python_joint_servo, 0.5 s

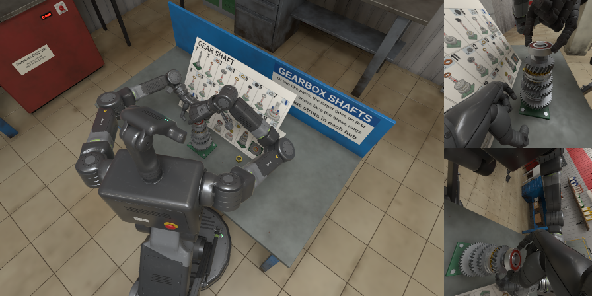R joints 65 34 -43 120 92 -84 -51, 384 -40 1000, 37 20 -91, -49 87 0, 29, tips 15 17 124, 15 77 125, 6 45 63, -10 42 56, -22 42 51. L joints 83 20 -87 63 128 -80 -44, 463 21 876, -51 0 -86, 1 100 0, 39, tips 16 -10 115, 15 -84 116, 6 -44 74, -10 -40 66, -22 -39 60. Torso joints 254. Base. Camera -265 -270 1924, 50 10 -86, 18 -98 -1
right.servo_j([1.136, 0.589, -0.755, 2.095, 1.612, -1.469, -0.894])
right.gripper.move(0.029)
right.move_thumb(0.015, 0.017, 0.124)
right.move_index(0.015, 0.077, 0.125)
right.move_middle(0.006, 0.045, 0.063)
right.move_ring(-0.010, 0.042, 0.056)
right.move_little(-0.022, 0.042, 0.051)
left.servo_j([1.450, 0.346, -1.527, 1.092, 2.240, -1.392, -0.774])
left.gripper.move(0.039)
left.move_thumb(0.016, -0.010, 0.115)
left.move_index(0.015, -0.084, 0.116)
left.move_middle(0.006, -0.044, 0.074)
left.move_ring(-0.010, -0.040, 0.066)
left.move_little(-0.022, -0.039, 0.060)
torso.move(0.254)
base.move(0.000, 0.000, 0.000)

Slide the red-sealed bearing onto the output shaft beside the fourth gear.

right.servo_j([1.132, 0.591, -0.755, 2.096, 1.611, -1.468, -0.897])
right.gripper.move(0.038)
right.move_thumb(0.015, 0.011, 0.124)
right.move_index(0.015, 0.083, 0.125)
right.move_middle(0.006, 0.044, 0.067)
right.move_ring(-0.010, 0.042, 0.059)
right.move_little(-0.022, 0.040, 0.054)
left.servo_j([1.450, 0.346, -1.527, 1.091, 2.240, -1.392, -0.774])
left.move_thumb(0.016, -0.009, 0.115)
left.move_middle(0.006, -0.043, 0.074)
left.move_little(-0.021, -0.039, 0.060)
